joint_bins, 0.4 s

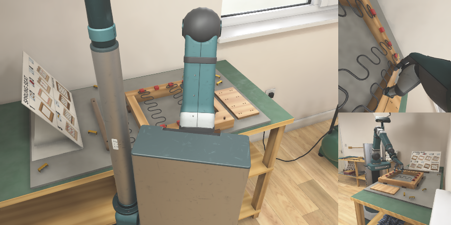R joints -5 13 125 -1 -34, 568 36 117, 20 -32 -93, 86 51 1, 41, tips 15 8 124, 15 85 126, 6 44 74. Torso joints 569. Base. Camera -540 -33 830, 78 14 -61, 17 -99 -1

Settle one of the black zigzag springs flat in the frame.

109 120 136 136 154 111 128 128 128 128 129 128 128 128 128 128 128 128 128
